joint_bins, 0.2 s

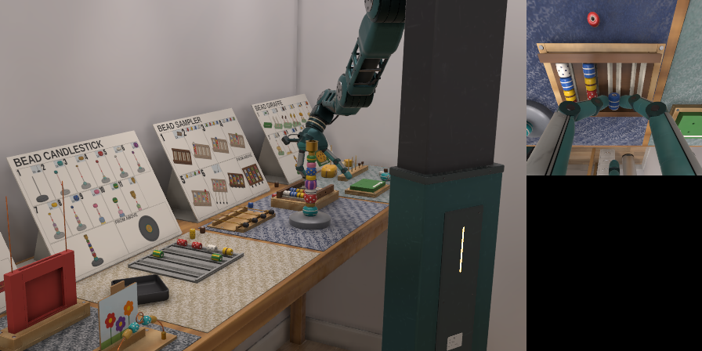R joints 22 41 43 34 -101 71, 535 -131 72, -6 -4 -100, -1 -100 4, 83, tips 0 -18 153, 15 8 153, -100 58 134. Torso joints 769. Base. Camera -1124 1095 560, 82 -52 -23, -53 -85 1

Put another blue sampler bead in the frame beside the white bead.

128 131 115 127 136 122 118 128 128 128 128 128 128 128 128 128 128 128 128 128
